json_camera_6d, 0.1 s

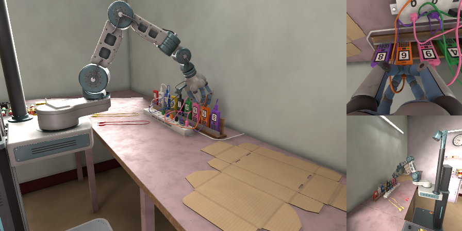R 151 -64 1112, 44 76 48, 21 -61 76, 4, tips 0 -8 154, 7 0 154, 0 15 156, -17 0 157. Base. Camera 416, 1 -95 -30
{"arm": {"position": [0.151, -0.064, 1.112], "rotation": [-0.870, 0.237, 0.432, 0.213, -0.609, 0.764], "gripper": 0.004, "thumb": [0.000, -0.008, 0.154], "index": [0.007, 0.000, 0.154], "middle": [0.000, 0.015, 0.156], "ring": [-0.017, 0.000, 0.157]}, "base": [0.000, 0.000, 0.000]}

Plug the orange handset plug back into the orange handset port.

{"arm": {"position": [0.150, -0.059, 1.114], "rotation": [-0.870, 0.236, 0.432, 0.215, -0.608, 0.765], "gripper": 0.000, "thumb": [0.000, 0.021, 0.131], "index": [-0.033, 0.000, 0.113], "middle": [0.000, -0.034, 0.110], "ring": [0.033, 0.000, 0.110]}, "base": [0.000, 0.000, 0.000]}
